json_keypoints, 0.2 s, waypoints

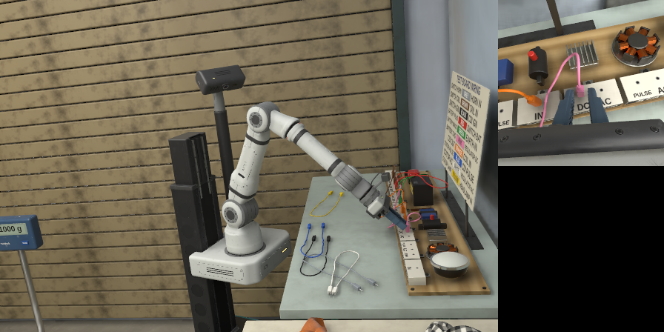R 691 -16 884, 69 16 -70, 22 -98 -1, 20. Base. Camera 1146 -1566 1534, -53 81 -25, 85 51 -12
{"arm": {"points": [608.4, -35.7, 968.8, 687.1, 3.1, 884.5, 695.9, -35.7, 884.3]}, "base": [0.0, 0.0, 0.000]}

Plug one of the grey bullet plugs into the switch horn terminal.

{"arm": {"points": [588.1, -43.1, 1001.0, 666.3, -4.1, 916.4, 675.3, -42.9, 916.1]}, "base": [0.3, 0.0, 0.000]}
